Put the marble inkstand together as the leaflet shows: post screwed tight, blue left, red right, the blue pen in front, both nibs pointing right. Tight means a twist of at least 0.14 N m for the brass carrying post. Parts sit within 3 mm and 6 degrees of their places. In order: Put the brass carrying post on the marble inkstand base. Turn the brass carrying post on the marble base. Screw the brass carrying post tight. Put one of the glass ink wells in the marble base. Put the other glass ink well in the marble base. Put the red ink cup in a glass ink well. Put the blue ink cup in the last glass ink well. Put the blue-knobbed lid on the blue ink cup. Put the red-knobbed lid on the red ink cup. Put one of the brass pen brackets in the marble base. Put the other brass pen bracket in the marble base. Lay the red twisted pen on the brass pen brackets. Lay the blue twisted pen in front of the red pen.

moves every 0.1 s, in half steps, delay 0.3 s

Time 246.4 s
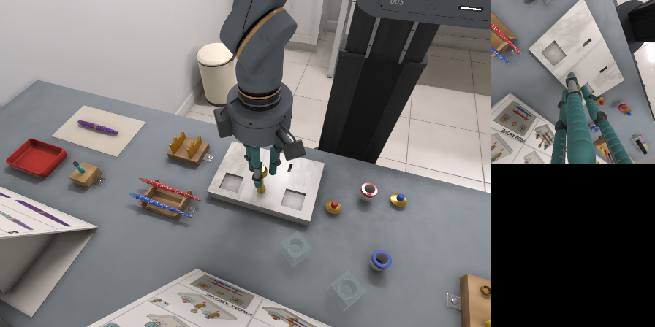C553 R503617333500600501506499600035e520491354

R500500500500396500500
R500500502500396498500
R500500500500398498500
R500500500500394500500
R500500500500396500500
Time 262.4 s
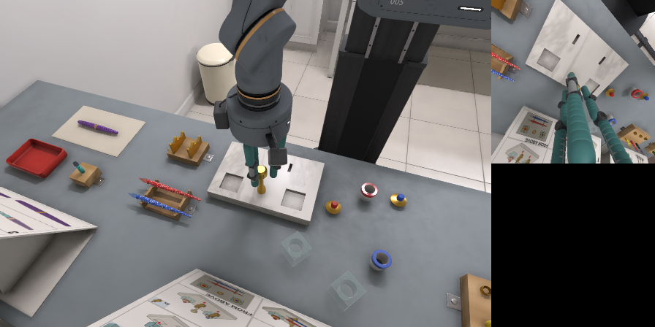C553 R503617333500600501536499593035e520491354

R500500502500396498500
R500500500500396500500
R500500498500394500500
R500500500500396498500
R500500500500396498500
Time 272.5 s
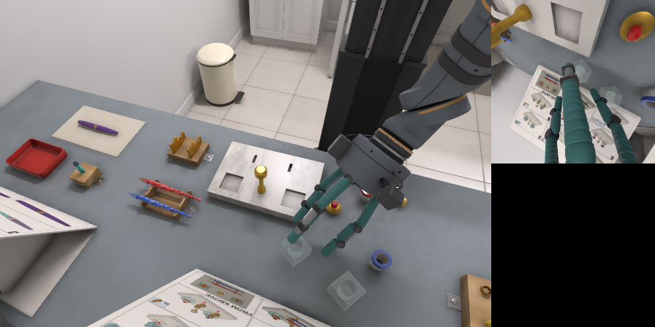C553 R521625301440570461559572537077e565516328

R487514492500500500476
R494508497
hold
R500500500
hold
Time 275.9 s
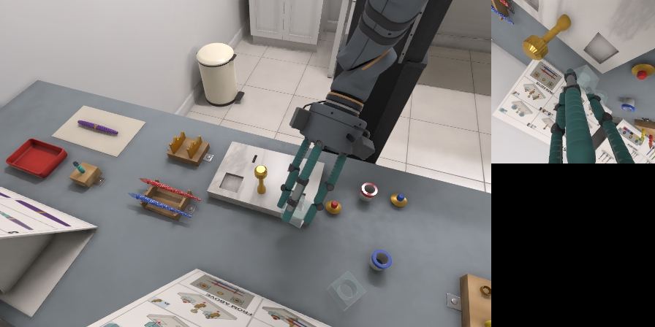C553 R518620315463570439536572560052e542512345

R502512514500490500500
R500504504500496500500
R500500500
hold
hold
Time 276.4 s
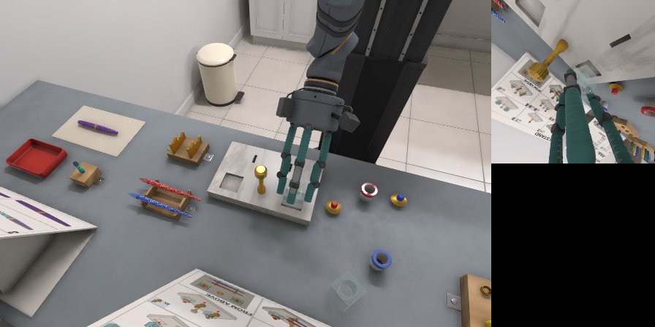C553 R519623323475570433525572565052e531517352

hold
hold
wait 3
R500506500500502500500
R498510502
R498512502500502500500
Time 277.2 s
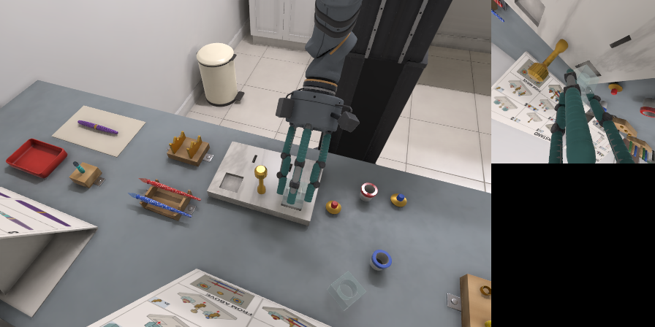C553 R519623323475570433524572565052e531517352

R500510500
R500512500
R500512500
hold
hold
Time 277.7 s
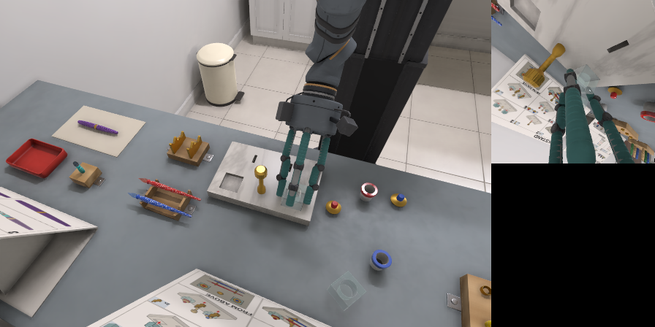C553 R519627323474570433525572565052e532520352

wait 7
R500500500500500500513
hold
hold
hold
hold
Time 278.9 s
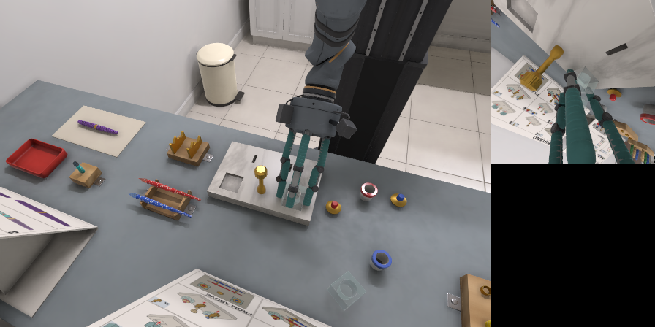C553 R519627323475570433525572565054e532521352

hold
R500498500
R502496502
R505490509
R506482517
R509476523
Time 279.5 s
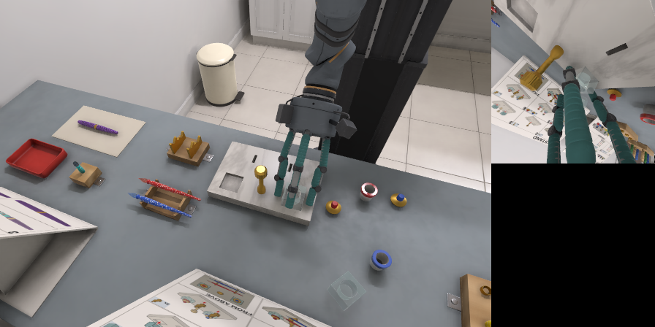C553 R519627323475570433525572565065e532521352

R511474527
R509480521e503488496
R503490510
hold
hold
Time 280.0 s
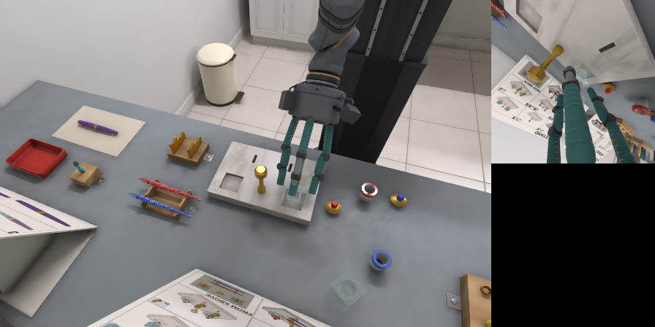C553 R521621329475570433525571565065e533517353

hold
R510484483500508500514
R517468460500518500500
R528464432500526500500
R536470415500530502500
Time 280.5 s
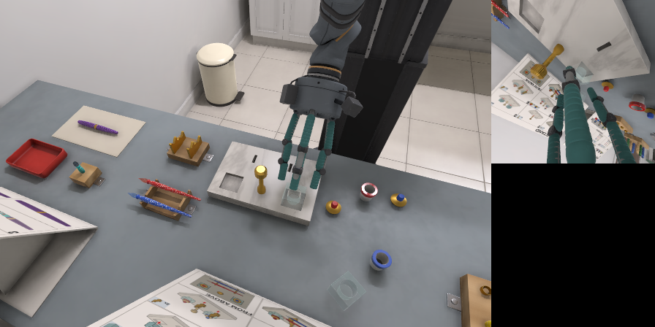C553 R521621330474570434526571565065e536516351

R541480404500532502500
R545492402500534502500
R545502404500534502500
R545512406498534502500
R544526410498534500500
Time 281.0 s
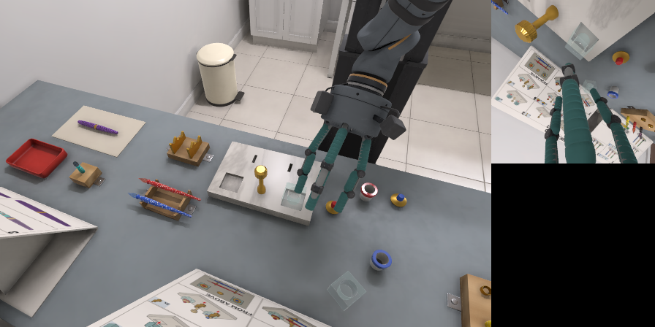C553 R530613309458570442541572556079e566504336

R541536419500532500500
R531542438500526500500
R520540461500518500500
R508524483500510500500
hold
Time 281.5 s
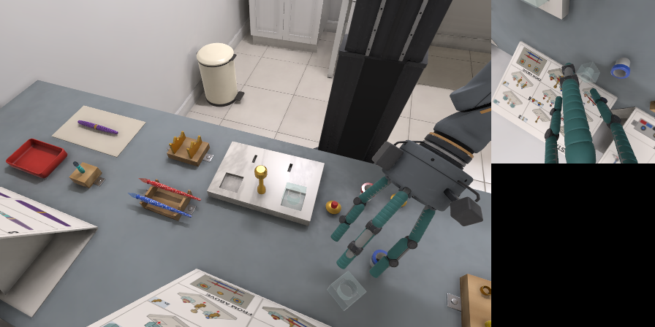C553 R542619285442569457556572541079e584511322

hold
hold
R489514491498498500491
R476526485
R470528485500498500500
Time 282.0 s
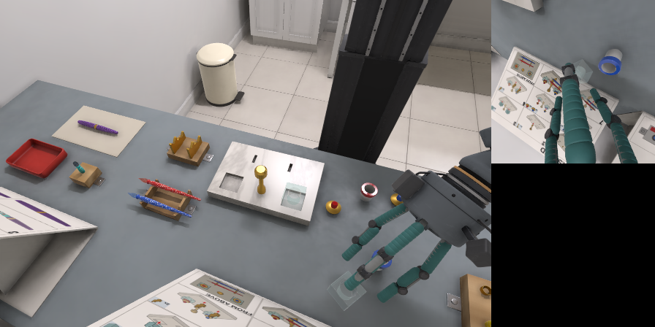C553 R544624282439569461558572537079e585515321

R474524487
R483518490
R489514491498498500476
R495508495
R496504498
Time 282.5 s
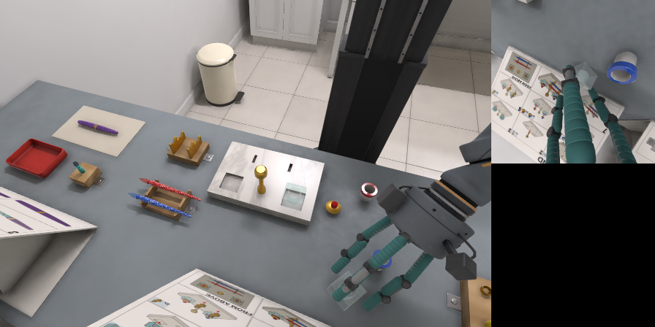C553 R538630279439569460558573537070e579522320

hold
hold
hold
hold
R498500500500500500504
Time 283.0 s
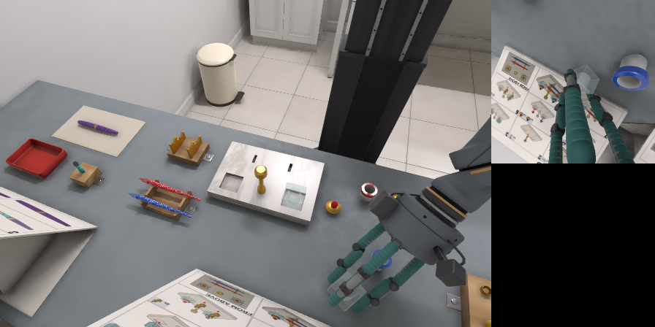C553 R537631277439568459557573537052e579524321

hold
R500500500
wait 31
R500474500500498500500
R498442502500494500500
R493414507502490500500
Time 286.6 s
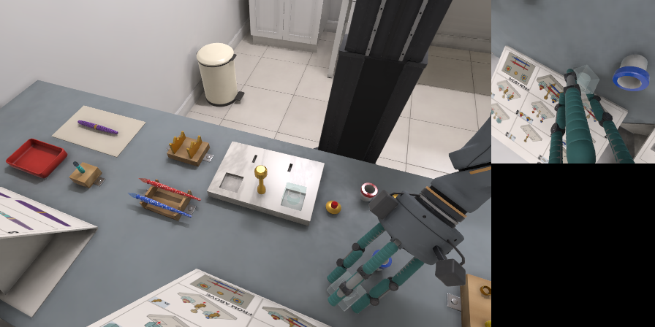C553 R537631278439568459557573537052e579524321

R488400514502488500500
R480396521500486500500
R473400527500486500500
R464404539500486502500
R455412548500486502500
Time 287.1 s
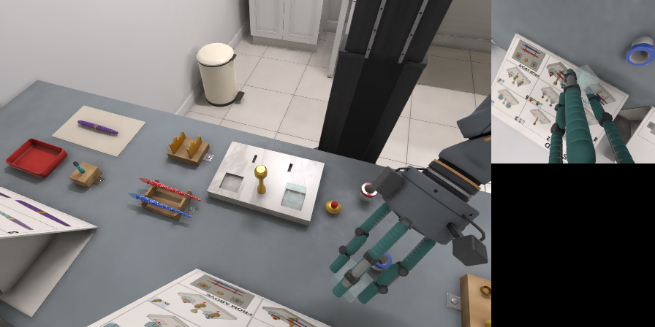C553 R535612279444569455554572543052e573500324

R447426559500486502500
R440438568500486500500
R434454572500484500500
R431470577500484500500
R429488581500486500500
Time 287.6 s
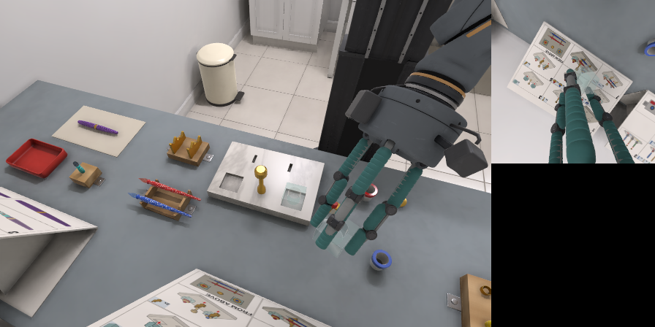C553 R524589292450569447547573550052e557478340

R431502581500484500500
R431518581500484500500
R433534577500484500500
R438550572500486500500
R443562565500486500500
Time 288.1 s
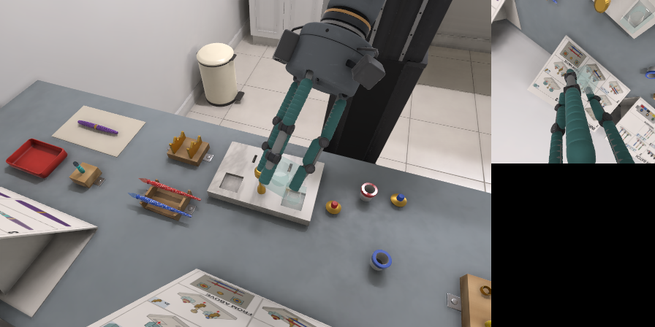C553 R505585313458568440539573556052e532476357

R453576558500484500500
R460586551500484500500
R469594540500484500500
R475596529502486500500
R486584518502488500500
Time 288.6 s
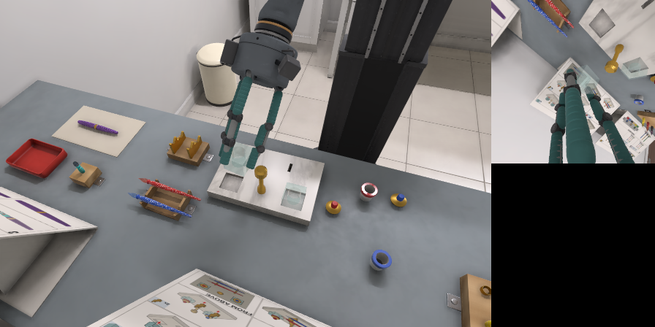C553 R489601330467568435531573561052e506495374

R495566509502490500500
R498538504
R500512502
hold
hold
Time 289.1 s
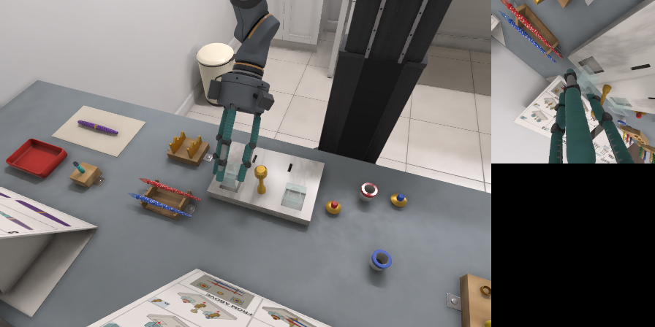C553 R485623336475568431524573564052e497515382

hold
hold
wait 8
R500504502
R500510502
R500512502
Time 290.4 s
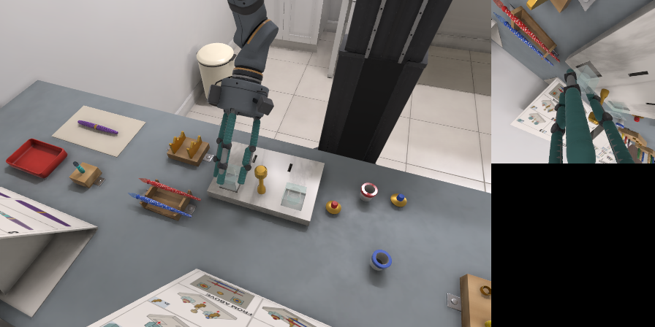C553 R485624336475569432524573564052e497515382

R500512500
R500512500
R500512500
hold
hold
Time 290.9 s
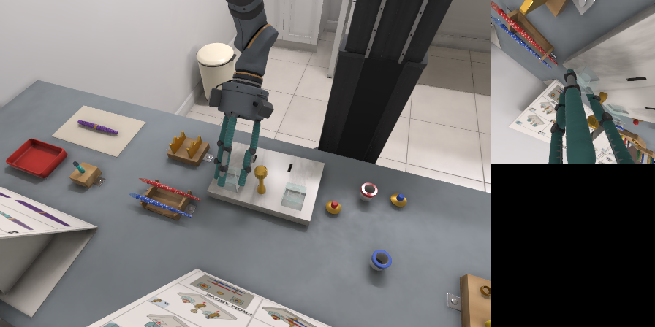C553 R485627336475569432524573564052e497518382

hold
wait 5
R500502500500500500513
hold
hold
R500498498
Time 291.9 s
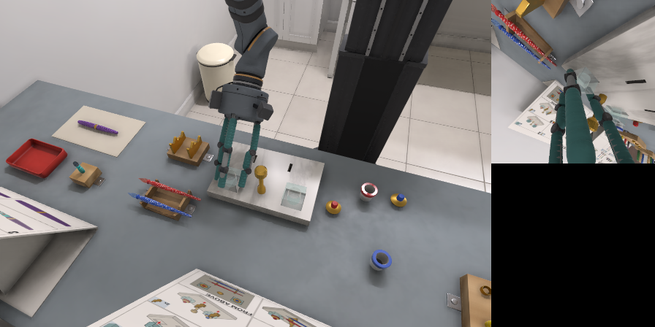C553 R485627336475568431524573564052e497519382

hold
R502498502
R502498504
R503490510
R506480519
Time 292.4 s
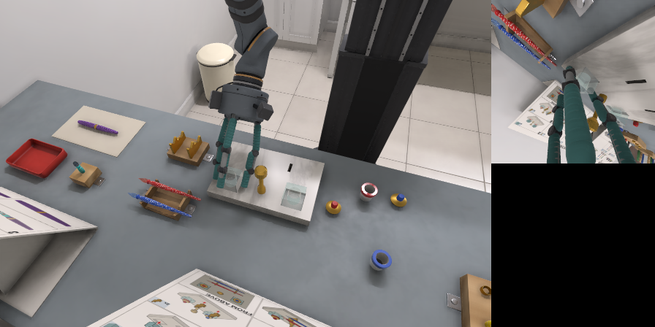C553 R485627336475568431524573564065e497519382

R509474525
R512474529
R508482519
R503492508
hold
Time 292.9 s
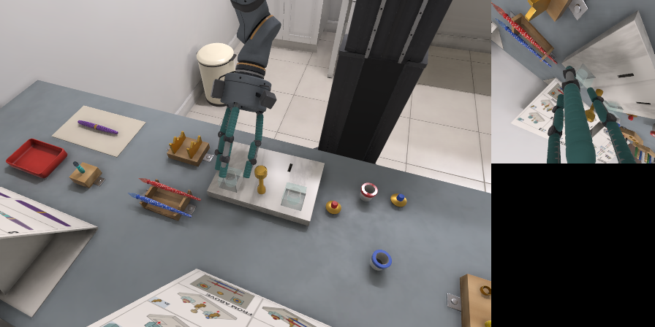C553 R487622342475568432524573564065e496514385

hold
R526486497502492500505
R554470494502482500500
R579462490502474500500
R597464488502470498500
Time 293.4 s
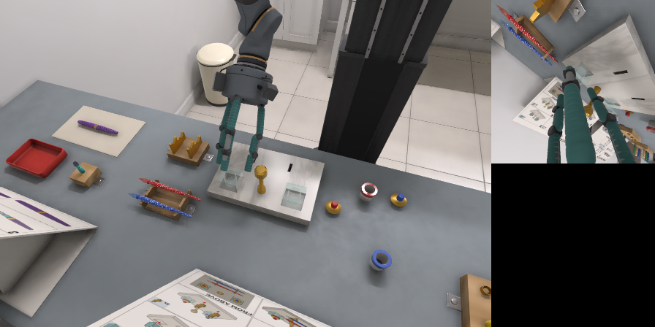C553 R489620342476569431522573565067e496512385

R605472487502468498500
R609480485502468500500
R613490484502468500500
R613498486502468500500e554506447
R613508488502466500500e558518449
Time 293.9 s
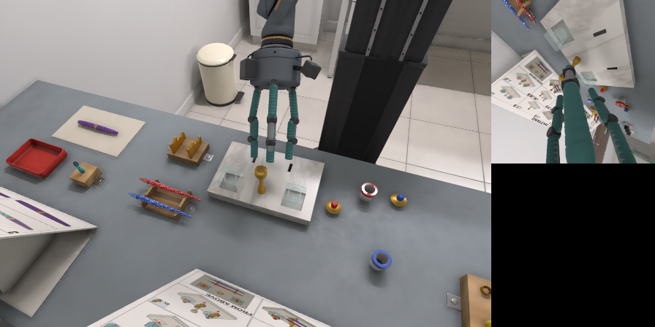C553 R515611340496571429504571570070e503505377

R611518489502466500500e564526444
R609528489502468498500
R602532490502470498500
R584534492502474500500
R558528495502480500500
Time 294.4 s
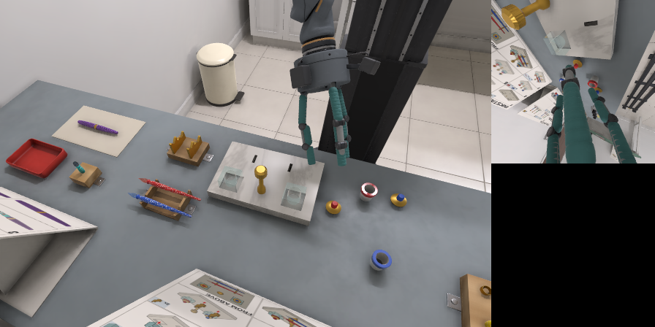C553 R545615337517572433483569570070e520510361

R532516498502488500500
R510506501
hold
hold
R505514487500500500487
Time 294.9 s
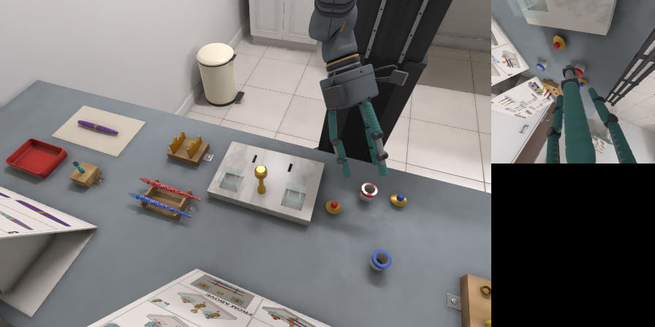C553 R559621336527573437472568567070e530516354

R509528477
R511530473
R509526477
R506520483
R505514489500500500476
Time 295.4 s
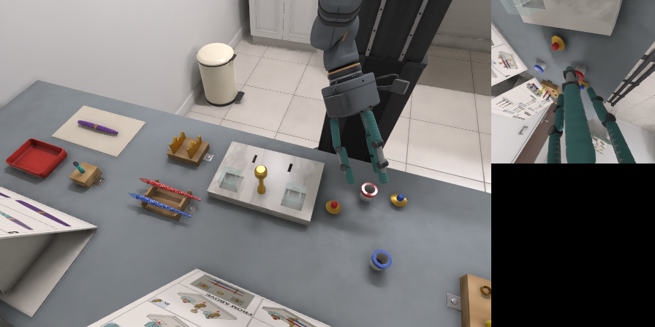C553 R561625332527573437472568567057e534520352

R501508494
R500504496
hold
hold
hold
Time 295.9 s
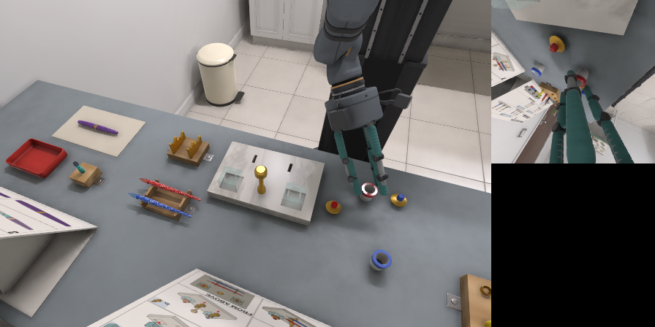C553 R562629329527573437472568567040e536522350

hold
R500472500500506500504
R496442500500510500500
R488416499500514500500
R476402501500520500500
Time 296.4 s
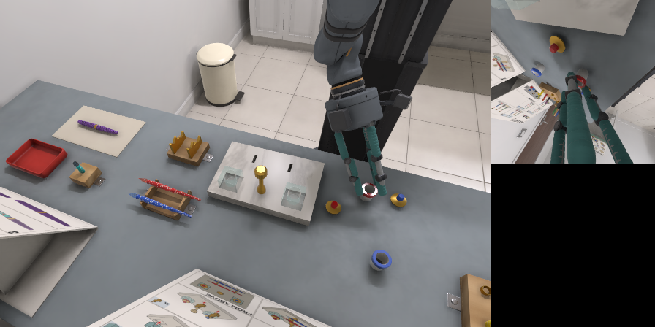C553 R562627329526573437473568568039e537520350

R458400505498524500500e500394530
R442404507498524500500
R427416511498524500500e465394575
R413430511500524500500e457404598
R401444512500522498500e444420603
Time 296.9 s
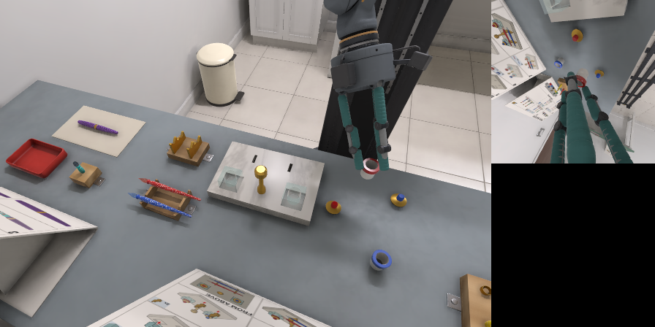C553 R553601330514573433485568572039e537494354

R395460515500522500500e449444593
R389478515500524500500e449470577
R387492516500524500500e445488559
R387508516500522500500
R389524515500522502500
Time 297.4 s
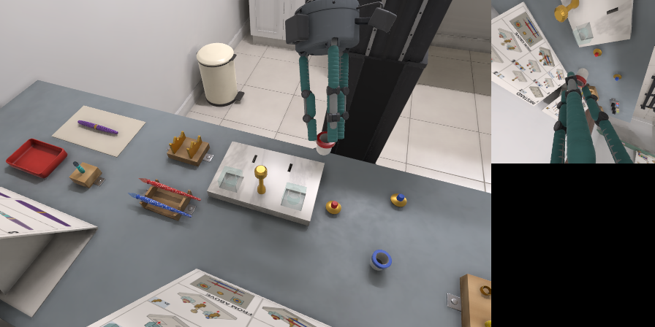C553 R526588334499573432502568573039e524476379

R395540515500524502500
R405552514500524502500
R417566512500524502500
R429578511500524502500
R453574508500520502500
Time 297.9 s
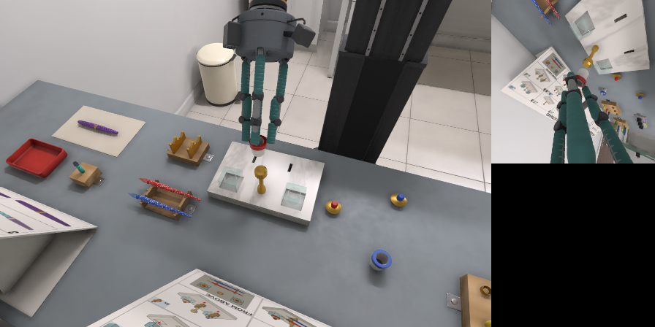C553 R497596337485573433517568571039e508483387

R474562503500516500500
R490534501
R500510500
hold
hold
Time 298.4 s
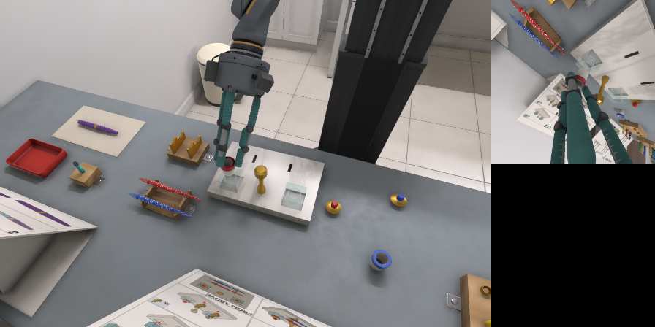C553 R485613339475573436528568567039e503500385

hold
hold
R502506500
R502512502
R500518500
R500522500
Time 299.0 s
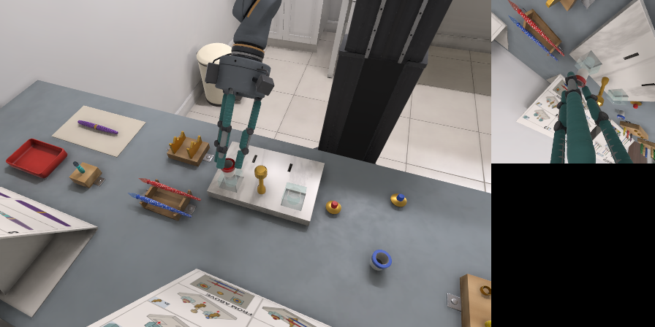C553 R486614339475573437528568568039e503501385

R500522500
R500522500
R502520500
R502516500
R500510500
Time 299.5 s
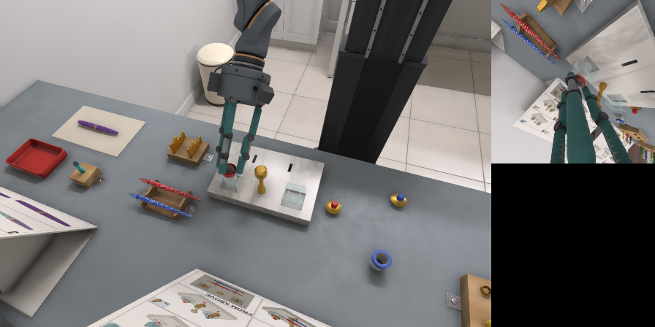C553 R486619339475573436528568567039e502507384

hold
hold
hold
R500500500500502500513
R500498500
R502496502
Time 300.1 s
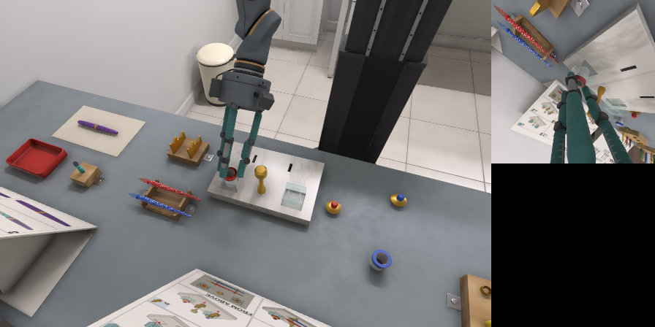C553 R486622339475573437528568567039e502509384

R503494506
R506486513
R509478521
R509472525
R511474523
